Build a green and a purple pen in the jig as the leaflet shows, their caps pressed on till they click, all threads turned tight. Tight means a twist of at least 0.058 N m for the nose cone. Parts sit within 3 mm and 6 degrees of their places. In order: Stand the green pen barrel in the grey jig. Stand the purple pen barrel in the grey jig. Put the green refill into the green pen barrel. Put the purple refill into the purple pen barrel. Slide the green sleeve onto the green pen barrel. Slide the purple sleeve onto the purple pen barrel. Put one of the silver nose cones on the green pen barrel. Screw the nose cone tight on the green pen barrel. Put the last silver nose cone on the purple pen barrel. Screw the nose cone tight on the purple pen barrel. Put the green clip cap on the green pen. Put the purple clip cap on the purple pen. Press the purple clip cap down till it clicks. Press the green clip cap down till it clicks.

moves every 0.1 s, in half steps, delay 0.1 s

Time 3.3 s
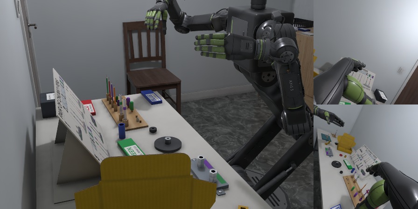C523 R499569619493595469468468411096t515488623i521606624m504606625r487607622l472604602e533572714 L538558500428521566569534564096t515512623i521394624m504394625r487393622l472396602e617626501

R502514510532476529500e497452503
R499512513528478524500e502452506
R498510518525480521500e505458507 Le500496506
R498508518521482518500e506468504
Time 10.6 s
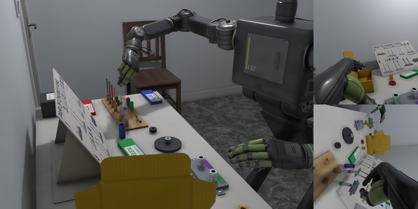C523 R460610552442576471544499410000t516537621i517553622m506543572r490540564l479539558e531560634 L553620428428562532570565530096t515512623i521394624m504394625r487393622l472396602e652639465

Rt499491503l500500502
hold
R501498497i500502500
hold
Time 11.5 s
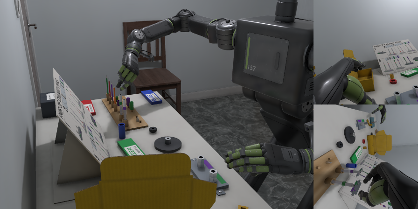C523 R460611552441576471544499410011t515528624i515565625m506544574r490540566l478539560e530560634 L553621427428562532570565530096t515512623i521394624m504394625r487393622l472396602e652639465

R501498497
hold
R502510499501500502500
R501534502
R501552502503500501500
R500560500
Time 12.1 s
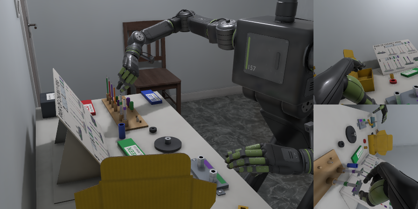C523 R460616552441575471544500410011t515528624i515565625m506544574r490540566l478539560e530561634 L553621427428562532570565530096t515512623i521394624m504394625r487393622l472396602e652639465

R499554498
R501542497
R501524497
R502510499
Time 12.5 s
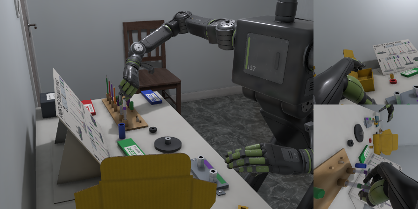C523 R460627552441575472544501410011t515528624i515565625m506544574r490540566l478539560e527562632 L553621427428562532570565530096t515512623i521394624m504394625r487393622l472396602e652639465

hold
hold
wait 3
R500496500
hold
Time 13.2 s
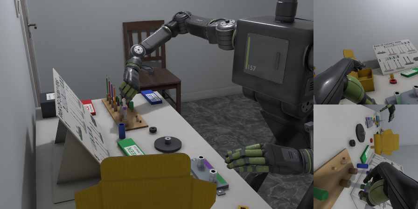C523 R460628552441575472544501410011t515528624i515565625m506544574r490540566l478539560e527562632 L553621427428562532570565530096t515512623i521394624m504394625r487393622l472396602e652639465

hold
hold
Rt500505500i500496500
hold
Rt500505500i500496500
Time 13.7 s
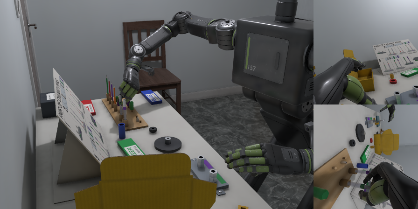C523 R460627552441575472544501410006t515532624i515562625m506544574r490540566l478539560e527562632 L553621427428562532570565530096t515512623i521394624m504394625r487393622l472396602e652639465

Rt500505500i500496500
Rt500504500i500496500
Rt500504500i501495500
Rt500503499i500497499
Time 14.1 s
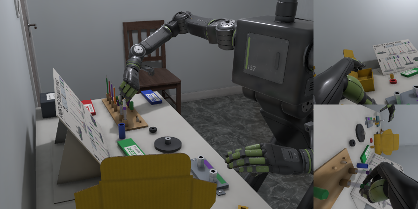C523 R460627552441575472544501410001t515535625i516559626m506544574r490540566l478539560e527562632 L553621427428562532570565530096t515512623i521394624m504394625r487393622l472396602e652639465

Rt501508497i501492497m500500498r500500498l501500498
Rt501513495i502488495m500500497r500500497
Rt501514495i502487495m500500497r500500497l501500497
Rt501514495m500500497r500500497
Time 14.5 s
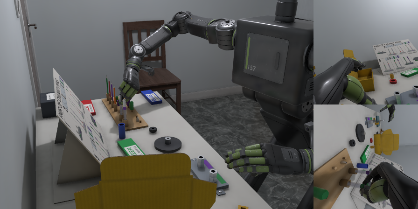C523 R460627552441575472544501410000t515536624i516558625m506544571r490540563l479539557e527562632 L553621427428562532570565530096t515512623i521394624m504394625r487393622l472396602e652639465

Rm500500497r500500497l500500497
Rm500500497r500500497
Rm500500497r500500497l500500498
Rm500500497r500500497l500501498
Rl501500502
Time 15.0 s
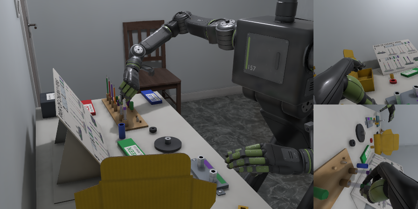C523 R460627552441575472544501410000t515537624i516558625m506544567r491540559l479540554e527562632 L553621427428562532570565530096t515512623i521394624m504394625r487393622l472396602e652639465

Rl501500502
hold
Rl501499501
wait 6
R501472497
R501442497
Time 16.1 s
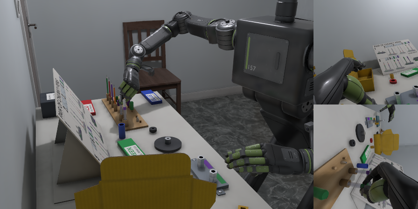C523 R460626552441575472544501410000t515537624i516558625m506544566r491540559l480539556e528561633 L553621427428562532570565530096t515512623i521394624m504394625r487393622l472396602e652639465

R501414497
R505400496
R512394485
R522402468
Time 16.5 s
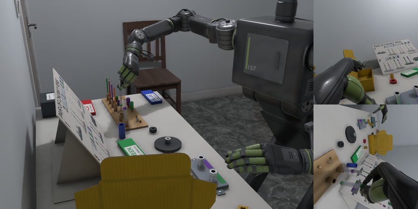C523 R461606551441575472544501410000t515537624i516558625m506544566r491540559l480539556e532559635 L553621427428562532570565530096t515512623i521394624m504394625r487393622l472396602e652639465

R539428445500502500500
R555456424
R566484414
R568500409497502499500
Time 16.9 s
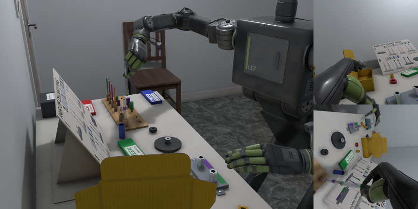C523 R471595537440575472543501410000t515537624i516558625m506544566r491540559l480539556e529559633 L553621427428562532570565530096t515512623i521394624m504394625r487393622l472396602e652639465

R568506409
R567508411500502500500
R567508411500502500500
R567508409
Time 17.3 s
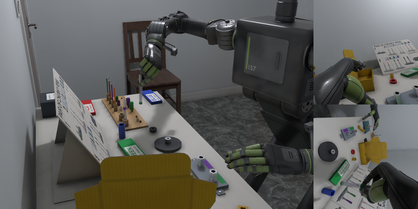C523 R486597518440575473542501409000t515537624i516558625m506544566r491540559l480539556e517563625 L553621427428562532570565530096t515512623i521394624m504394625r487393622l472396602e652639465

R566506407499502498500e418526422
R561506407501502497500
R560506408
R563508406501500497500
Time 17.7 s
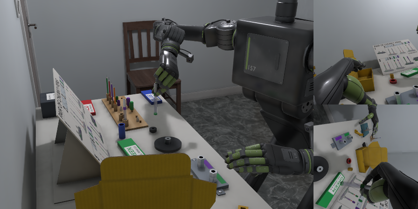C523 R499599498441576474541501409000t515537624i516558625m506544566r491540559l480539556e499569605 L553621427428562532570565530096t515512623i521394624m504394625r487393622l472396602e652639465

R568508409501502497500
R574508413498504501500
R576508417497504503500
R576508417497502503500
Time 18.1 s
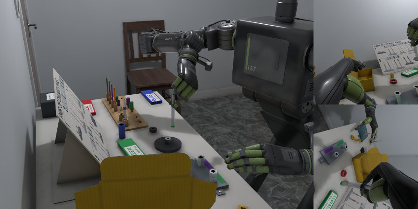C523 R514601479440576475539500408000t515537624i516558625m506544566r491540559l480539556e489576574 L553621427428562532570565531096t515512623i521394624m504394625r487393622l472396602e652639465

R573506415
R571508414498502501500
R569510415e526506369
R568514417
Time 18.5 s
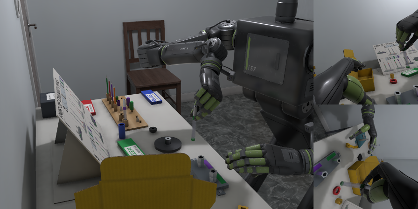C523 R529603461439576475538500407000t515537624i516558625m506544566r491540559l480539556e492579543 L553622427428562532570565531096t515512623i521394624m504394625r487393622l472396602e652639465

R557532430500500500500
R546554445
R526556471
R510548492
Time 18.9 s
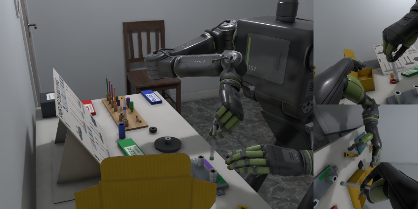C523 R539613448439575476537501407000t515537624i516558625m506544566r491540559l480539556e499585529 L553622427428562532570565531096t515512623i521394624m504394625r487393622l472396602e652639465

R503528501
hold
hold
hold
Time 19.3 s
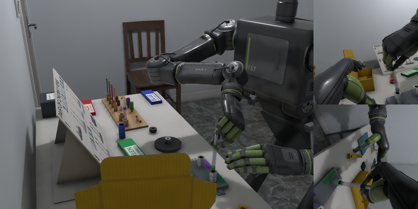C523 R539617448439575476537500407000t515537624i516558625m506544566r491540559l480539556e500587529 L553622427428562532570565531096t515512623i521394624m504394625r487393622l472396602e652639465

hold
hold
R498498507
hold
hold
